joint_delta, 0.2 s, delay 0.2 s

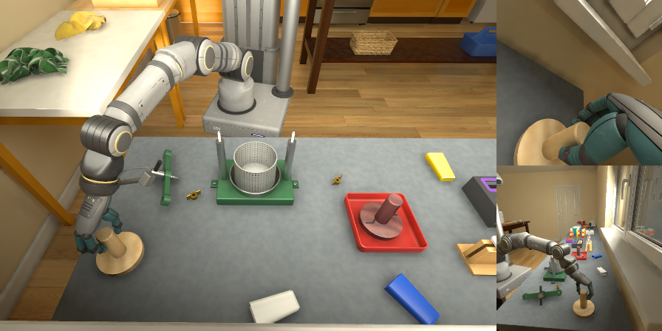R joints 9 54 4 44 -8 46 9, 706 -79 84, 0 0 -100, 98 -22 0, 29, tips 13 17 105, 18 58 105, 4 59 105. Torso joints 432. Base. Camera 868 257 576, -65 -17 -74, -25 97 0

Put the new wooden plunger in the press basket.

R501500500501500499499481t502522494i499486496m500493498 B500500500
